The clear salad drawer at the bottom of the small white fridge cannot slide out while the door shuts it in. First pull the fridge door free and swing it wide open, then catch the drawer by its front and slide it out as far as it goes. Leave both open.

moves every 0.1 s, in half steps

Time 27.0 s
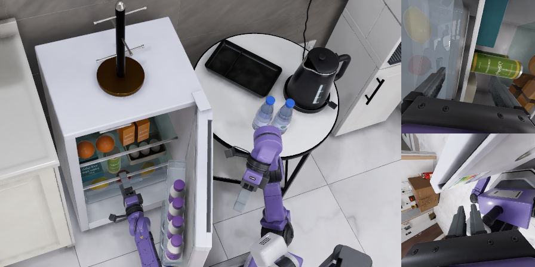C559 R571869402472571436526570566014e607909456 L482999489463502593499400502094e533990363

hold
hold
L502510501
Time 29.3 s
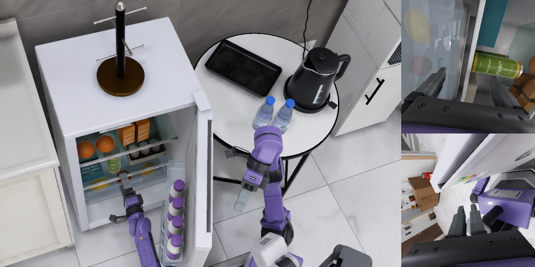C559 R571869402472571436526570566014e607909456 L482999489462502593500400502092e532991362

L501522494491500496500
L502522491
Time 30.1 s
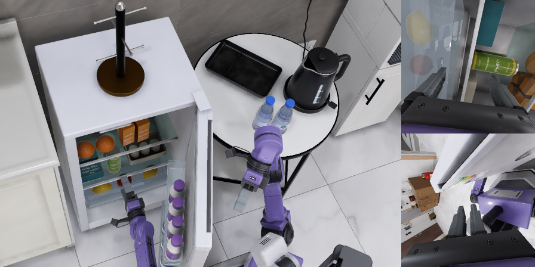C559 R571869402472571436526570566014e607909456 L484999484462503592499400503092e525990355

L508522473493502498500e472496470
L508522475e477494471
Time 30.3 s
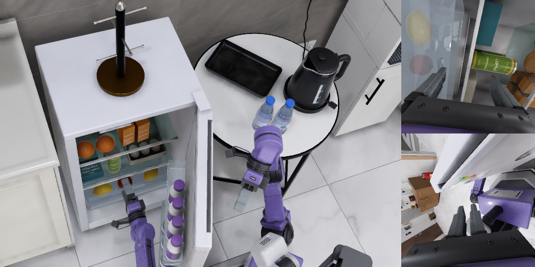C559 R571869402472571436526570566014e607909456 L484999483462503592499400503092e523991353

L507522478e478486477
L506522482e482480484
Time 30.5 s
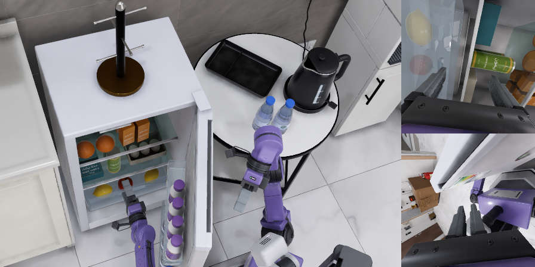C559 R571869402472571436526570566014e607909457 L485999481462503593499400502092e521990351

L505522485
hold
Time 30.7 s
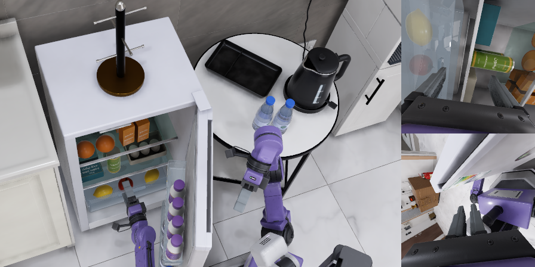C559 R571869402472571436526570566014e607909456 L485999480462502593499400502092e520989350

hold
L501522494
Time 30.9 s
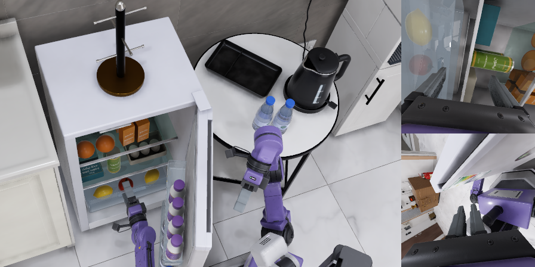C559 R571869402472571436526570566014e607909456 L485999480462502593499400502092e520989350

hold
hold
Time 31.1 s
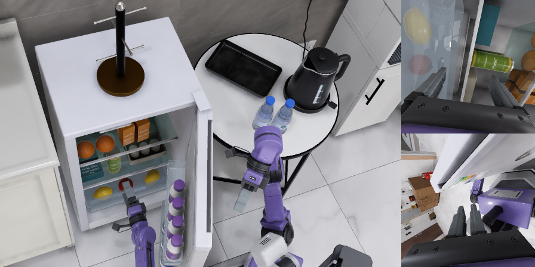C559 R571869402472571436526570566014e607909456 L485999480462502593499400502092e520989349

hold
hold
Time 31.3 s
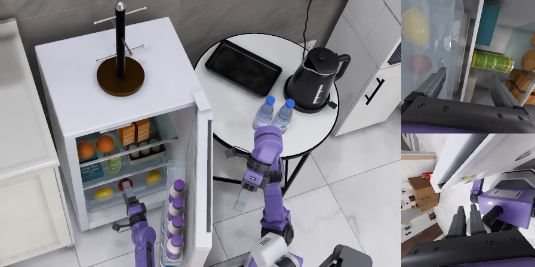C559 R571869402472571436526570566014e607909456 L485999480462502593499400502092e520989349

hold
hold
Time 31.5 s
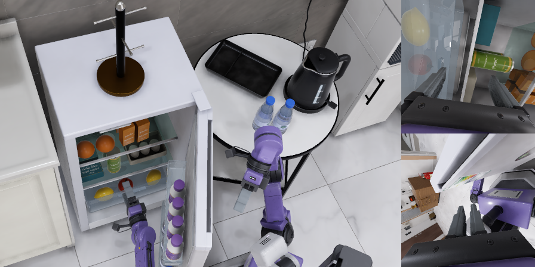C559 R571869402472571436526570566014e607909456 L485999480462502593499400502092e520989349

hold
L500510498496500499500
L501502498498500499484
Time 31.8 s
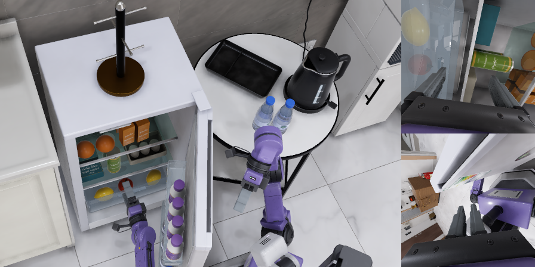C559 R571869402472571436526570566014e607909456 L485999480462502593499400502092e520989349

L504502489500500498500
L505510478498502499463
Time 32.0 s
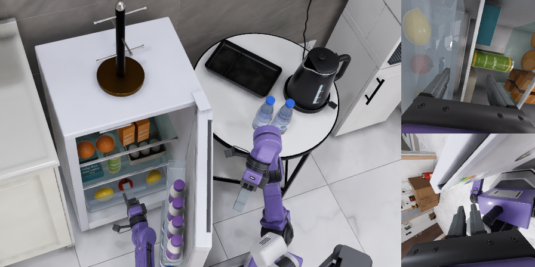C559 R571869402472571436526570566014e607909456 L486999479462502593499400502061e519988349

L502522475498506500500
L501538479498510500482
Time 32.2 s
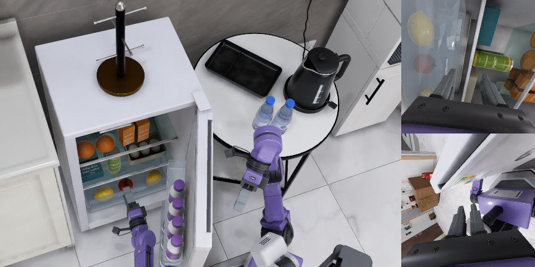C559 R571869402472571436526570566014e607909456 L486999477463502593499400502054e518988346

L497550488500512500500
L495552495500512498490
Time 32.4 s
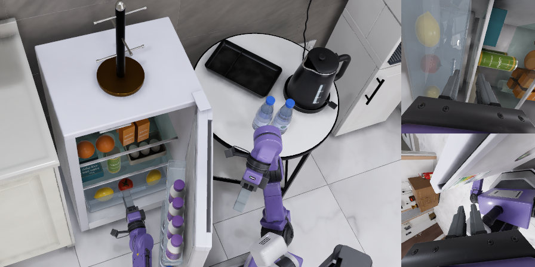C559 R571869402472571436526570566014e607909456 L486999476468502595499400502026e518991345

L491552498498512499500
L492548502498510499500
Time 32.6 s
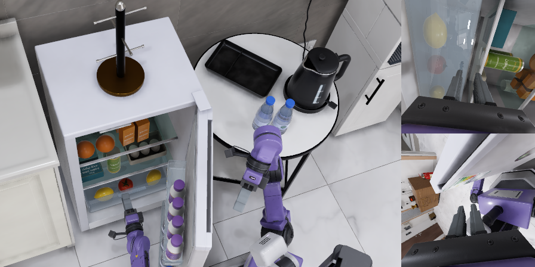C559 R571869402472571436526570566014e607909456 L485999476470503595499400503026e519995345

L490538509498508500500
L490526517500506500500
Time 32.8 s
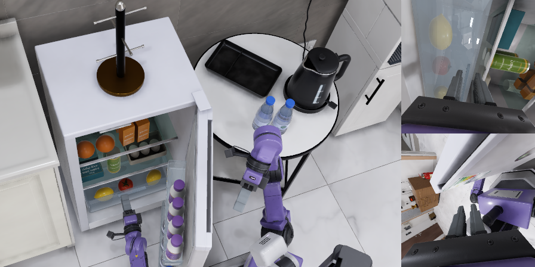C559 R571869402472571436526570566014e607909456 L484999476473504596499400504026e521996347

L490512519
L493504520
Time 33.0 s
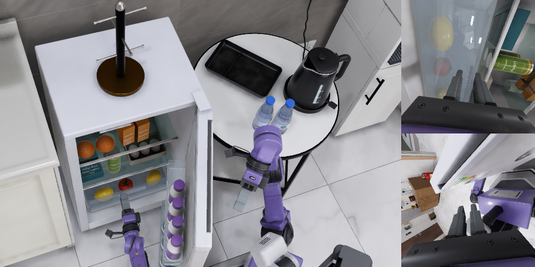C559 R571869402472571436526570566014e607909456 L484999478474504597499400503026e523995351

L494500516
L495498512
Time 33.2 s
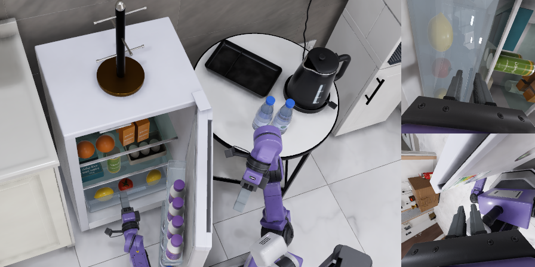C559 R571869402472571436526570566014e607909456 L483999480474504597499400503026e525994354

L496498507
hold
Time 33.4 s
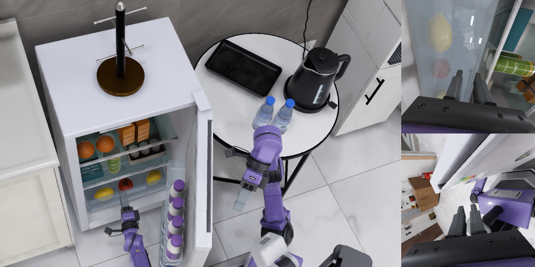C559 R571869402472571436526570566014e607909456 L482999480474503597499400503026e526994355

hold
L500502500500500500474
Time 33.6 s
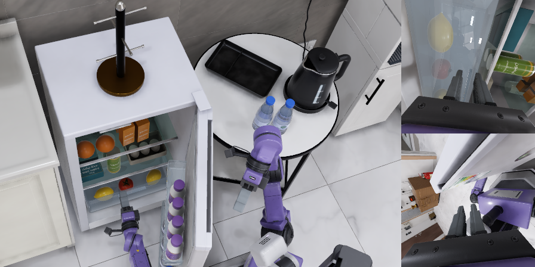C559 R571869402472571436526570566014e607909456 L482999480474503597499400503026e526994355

hold
hold
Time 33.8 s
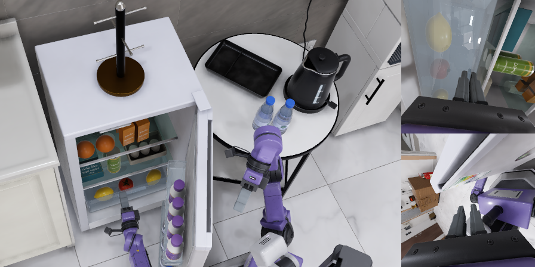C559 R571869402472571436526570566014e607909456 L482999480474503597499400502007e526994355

hold
hold
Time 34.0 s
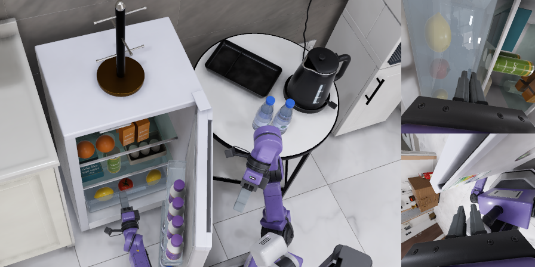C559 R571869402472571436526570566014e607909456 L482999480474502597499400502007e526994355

L501506496
L504506491
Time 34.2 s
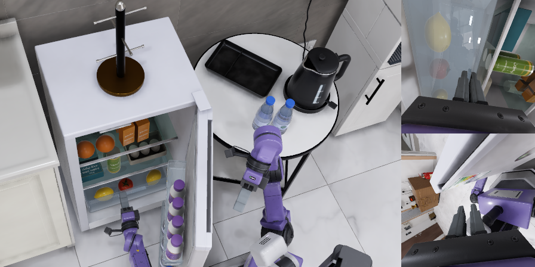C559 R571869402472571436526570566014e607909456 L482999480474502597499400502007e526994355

L508506482
L513506470e466520444
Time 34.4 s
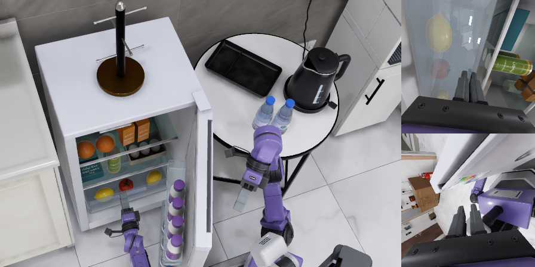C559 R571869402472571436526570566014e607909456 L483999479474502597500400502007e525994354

L518506457
L522506447
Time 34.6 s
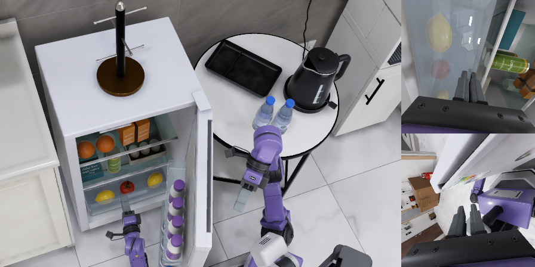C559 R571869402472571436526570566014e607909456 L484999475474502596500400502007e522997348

L525506441
L525506441
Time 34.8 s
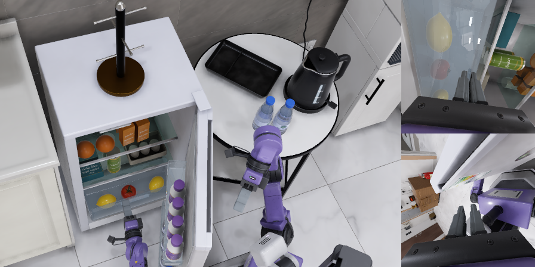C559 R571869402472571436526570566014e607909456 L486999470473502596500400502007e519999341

L524506445
L521506452
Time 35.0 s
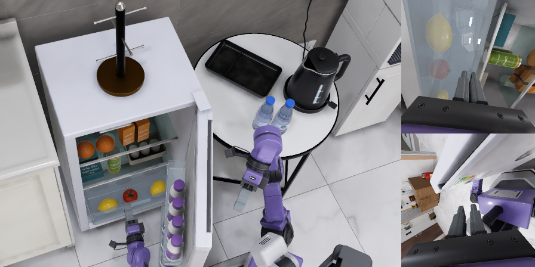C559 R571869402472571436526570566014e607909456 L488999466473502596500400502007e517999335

L517506461e485502454
L513506468
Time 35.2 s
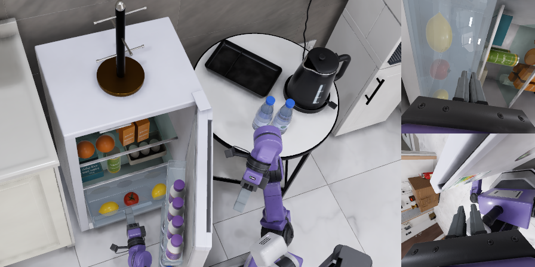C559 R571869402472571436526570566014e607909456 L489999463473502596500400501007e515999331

L511506477
L511504477
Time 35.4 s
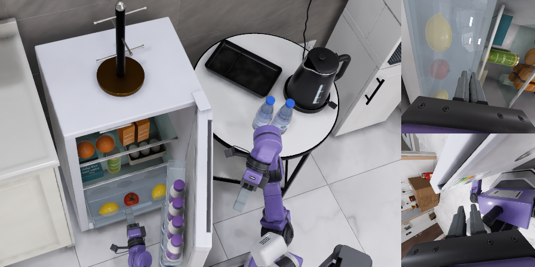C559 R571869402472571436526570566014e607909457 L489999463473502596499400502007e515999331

hold
hold
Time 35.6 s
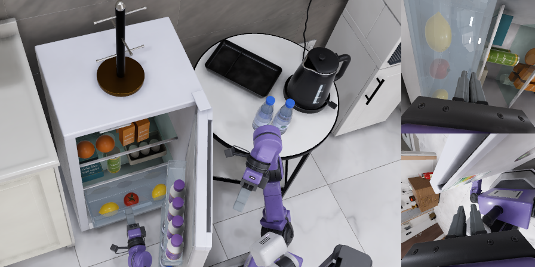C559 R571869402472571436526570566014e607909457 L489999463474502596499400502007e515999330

hold
hold
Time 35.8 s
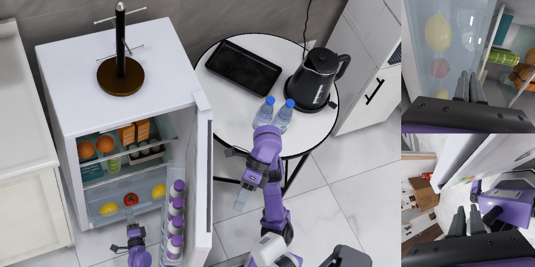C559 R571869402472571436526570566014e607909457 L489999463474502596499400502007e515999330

hold
hold
L507504486
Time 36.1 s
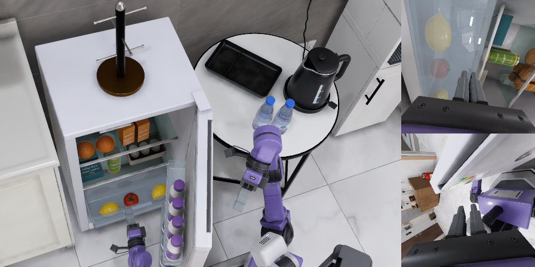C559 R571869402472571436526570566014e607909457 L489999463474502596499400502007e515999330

L504504491498502499523
L503504495
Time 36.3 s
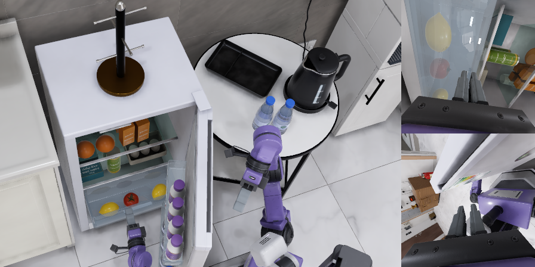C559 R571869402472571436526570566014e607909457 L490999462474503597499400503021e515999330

L498502499498500499529
L500500500
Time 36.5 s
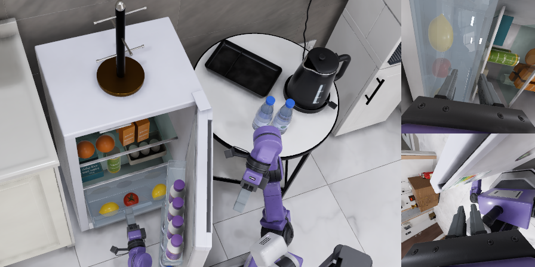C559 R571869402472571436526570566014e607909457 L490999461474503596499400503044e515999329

L502500489500500500525
L501496469
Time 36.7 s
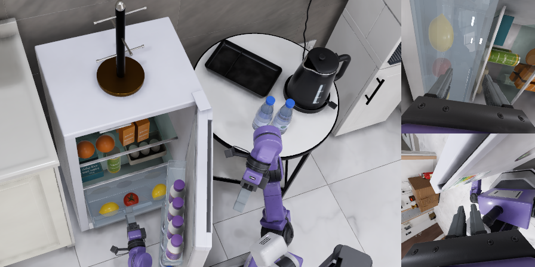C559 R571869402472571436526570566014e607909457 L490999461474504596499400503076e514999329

L497490451500500500518e484494448
L491482436e480488433
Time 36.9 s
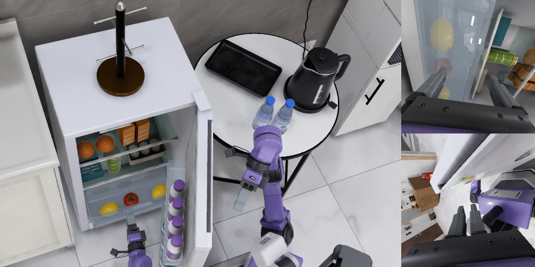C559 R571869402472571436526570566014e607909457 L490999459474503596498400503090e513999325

L488476431
L485474438
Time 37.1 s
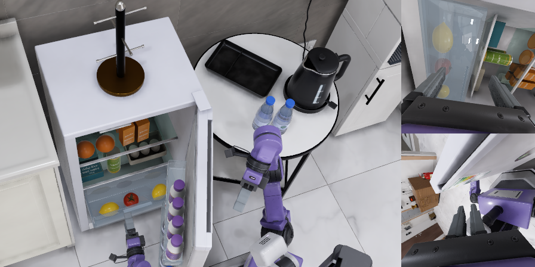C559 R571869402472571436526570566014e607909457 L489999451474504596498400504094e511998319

L489476453
L492484473
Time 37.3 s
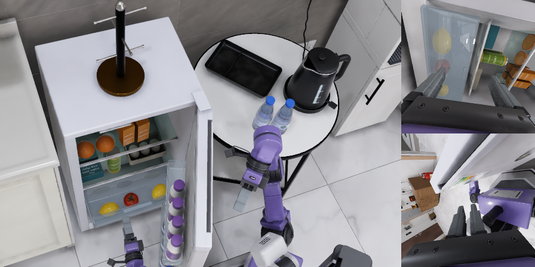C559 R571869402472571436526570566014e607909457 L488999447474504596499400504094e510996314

hold
hold
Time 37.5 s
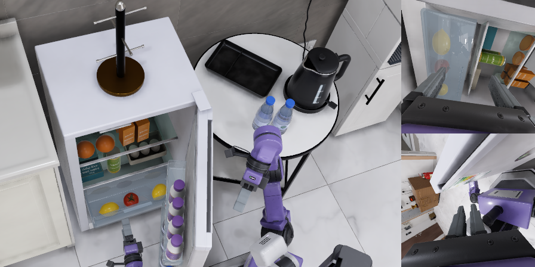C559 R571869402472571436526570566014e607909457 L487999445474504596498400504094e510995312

hold
hold
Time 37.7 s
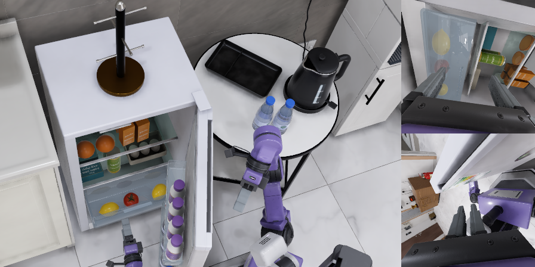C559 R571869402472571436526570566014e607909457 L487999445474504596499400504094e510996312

hold
hold
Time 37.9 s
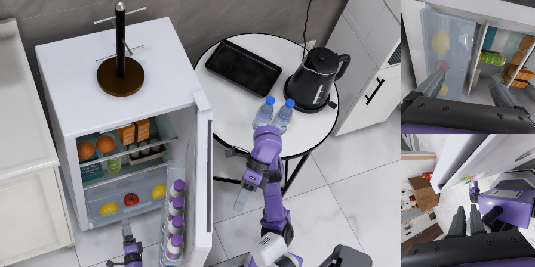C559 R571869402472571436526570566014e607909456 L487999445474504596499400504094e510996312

hold
hold
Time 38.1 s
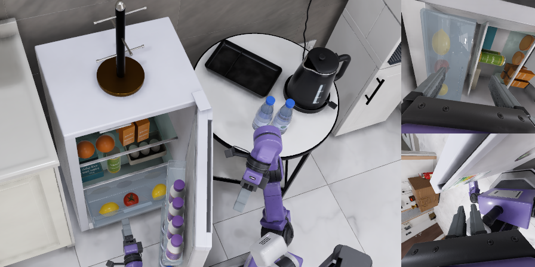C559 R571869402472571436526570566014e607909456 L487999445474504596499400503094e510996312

hold
hold
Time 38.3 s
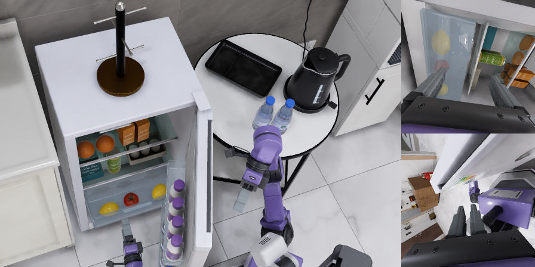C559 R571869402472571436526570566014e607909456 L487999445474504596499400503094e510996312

done
